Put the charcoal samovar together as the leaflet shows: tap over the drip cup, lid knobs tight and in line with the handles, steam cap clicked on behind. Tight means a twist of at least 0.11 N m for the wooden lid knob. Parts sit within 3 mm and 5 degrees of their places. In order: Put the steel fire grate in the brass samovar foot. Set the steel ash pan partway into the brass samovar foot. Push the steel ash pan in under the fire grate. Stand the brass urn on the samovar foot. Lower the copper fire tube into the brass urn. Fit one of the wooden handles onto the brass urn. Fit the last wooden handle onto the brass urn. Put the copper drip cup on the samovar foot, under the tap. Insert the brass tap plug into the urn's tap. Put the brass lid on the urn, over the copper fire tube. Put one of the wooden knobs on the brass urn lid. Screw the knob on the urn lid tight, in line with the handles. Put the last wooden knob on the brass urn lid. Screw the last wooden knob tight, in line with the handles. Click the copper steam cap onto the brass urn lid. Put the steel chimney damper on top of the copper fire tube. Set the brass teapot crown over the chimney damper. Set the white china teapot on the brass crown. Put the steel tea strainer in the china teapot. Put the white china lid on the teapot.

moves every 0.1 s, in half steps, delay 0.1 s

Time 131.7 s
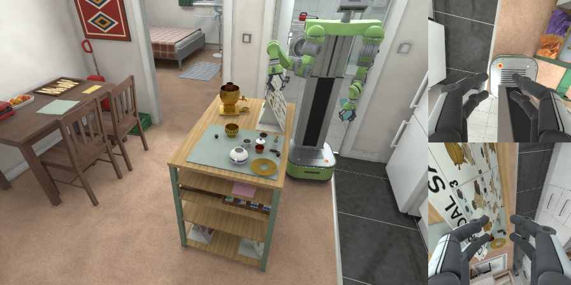C536 R599674624514592463589472464036t518474646i518526647m482526647r482474646e638654693 L756762679500600500401500514040t518528646i518472646m482472646r482528646e795709745

R569592488513476505500
R567594495513478505500
R570592500513478505500
R572590507513476507500
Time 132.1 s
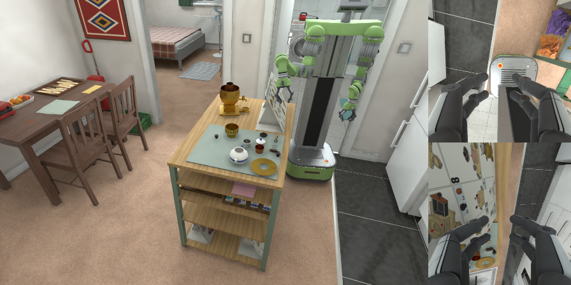C536 R613694622515595474595478477036t518474646i518526647m482526647r482474646e647665692 L756762679500600500401500514040t518528646i518472646m482472646r482528646e795709745

R577586514513476507500
R579584521515476506500
R580580525515476506500
R581578530515476506500
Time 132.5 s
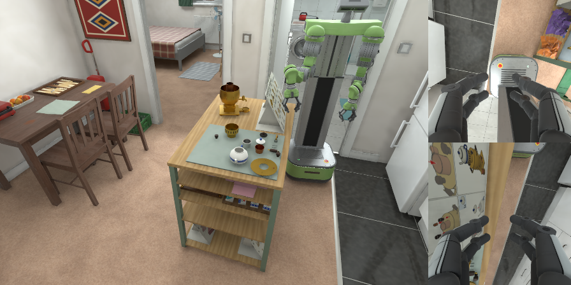C536 R630714625514598487599485494036t518474646i518526647m482526647r482474646e659677696 L756762679500600500401500514040t518528646i518472646m482472646r482528646e795709745

R575572528515476506500
R568564526515478506500
R554550523512482503500
R539536518508488502500
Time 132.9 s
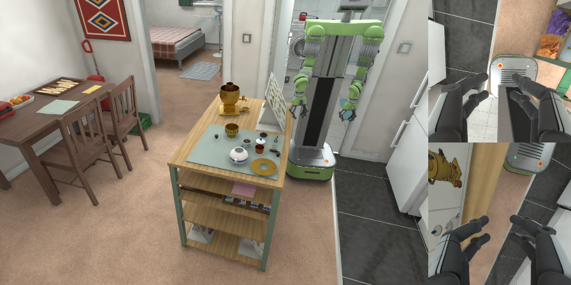C536 R644727631511599499599489508036t518474646i518526647m482526647r482474646e667682701 L756762679500600500401500514040t518528646i518472646m482472646r482528646e795709745

R524520512504492501500
R511508507
hold
hold
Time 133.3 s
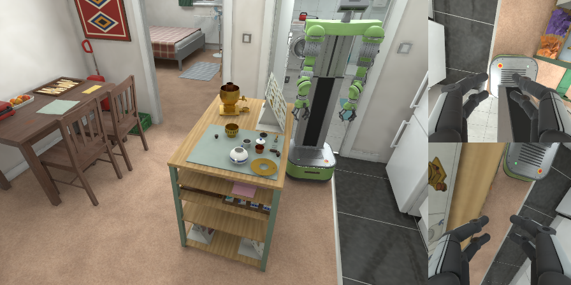C536 R647730632510599501599490511036t518474646i518526647m482526647r482474646e669684702 L756762679500600500401500514040t518528646i518472646m482472646r482528646e795709745

hold
hold
R500498502
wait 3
R500496500 L500496502
R500488500 L500488502
R500474502e499480498 L500476502e500480500
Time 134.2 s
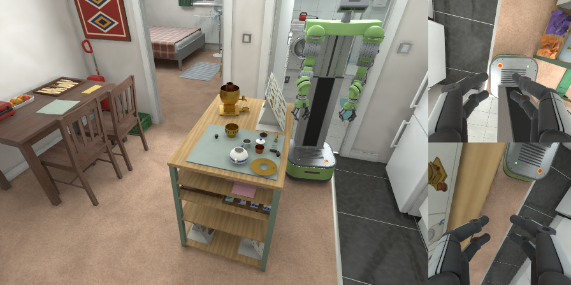C536 R647730632511599501599489511036t518474646i518526647m482526647r482474646e668683702 L756762679500600500401500514040t518528646i518472646m482472646r482528646e795709745

R500462502e500466498 L501462502e500464500
R500450502e500454498 L502450500e500454500
R501446502e500450498 L502446500e499454498
R501446502e500450500 L500446500e500452498
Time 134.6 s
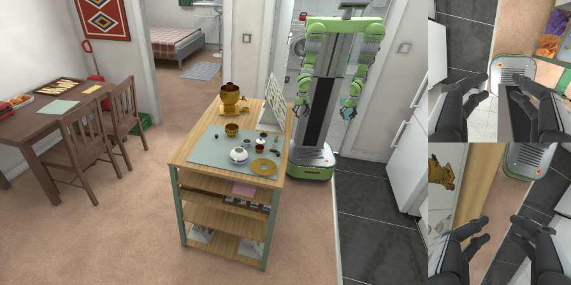C536 R647721632510599501599489511036t518474646i518526647m482526647r482474646e668674701 L756753679500600500401500515040t518528646i518472646m482472646r482528646e794701745

R501450502e500450500 L500450502e500452498
R501454502e500454500 L500454502e500452500
R500450502e500452498 L500452502e500452500
R500452502e500452498 L501452502e500452500
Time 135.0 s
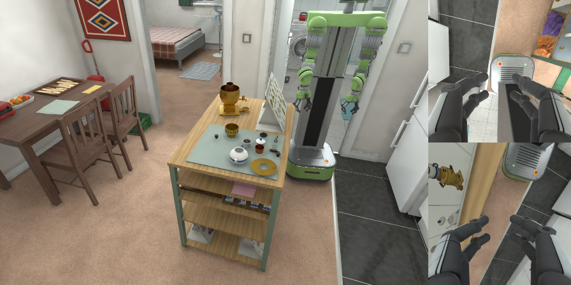C536 R647712632510599501599489511036t518474646i518526647m482526647r482474646e668667701 L756744679500600500401500514040t518528646i518472646m482472646r482528646e794693745

R500454502e500454500 L501454502e500454500
R501454502e500456500 L501454502e500454500
R501452502e500454500 L500454500e500454500
R501452502e500452500 L500452500e500454500
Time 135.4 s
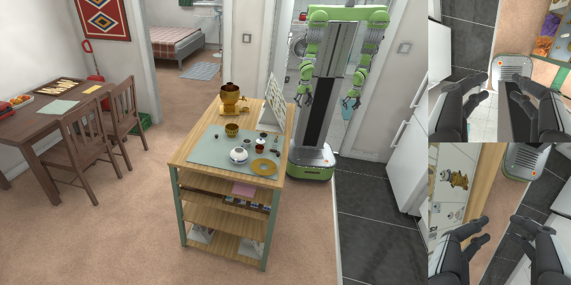C536 R647701632510599501599489511036t518474646i518526647m482526647r482474646e668655701 L756733679500600500401500514040t518528646i518472646m482472646r482528646e794681745

R501454502e500454500 L500454502e500454500
R500454502e500456498 L501456502e500454500
R500460502e500460500 L501462502e500456500
R501472502e500466500 L501472502e500462502
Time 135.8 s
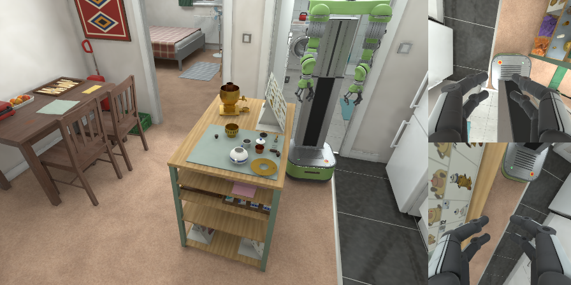C536 R647693632510599501599489511036t518474646i518526647m482526647r482474646e668648701 L756725679500600500401500515040t518528646i518472646m482472646r482528646e795674745

R501486502 L500484502e502476500
Le500492500
hold
hold
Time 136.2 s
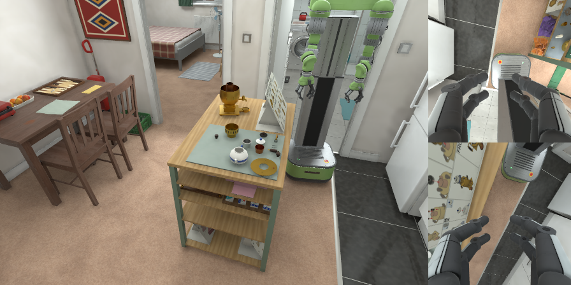C536 R647690632511599501599489511036t518474646i518526647m482526647r482474646e668643702 L756721679500600500401500514040t518528646i518472646m482472646r482528646e795669745

hold
hold
B502501498
B505503495
L502500500 B511506491
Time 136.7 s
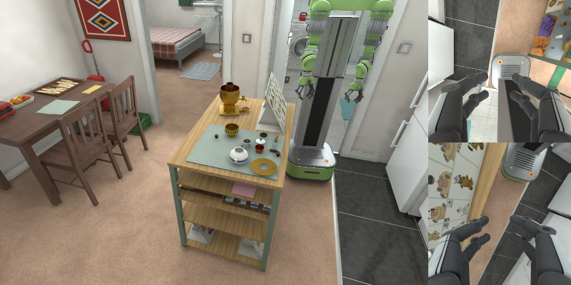C536 R647689632511599501599489511036t518474646i518526647m482526647r482474646e668643701 L756721679500600500401500515040t518528646i518472646m482472646r482528646e795669745

B516509486
B522512481
B527515477
B533518473
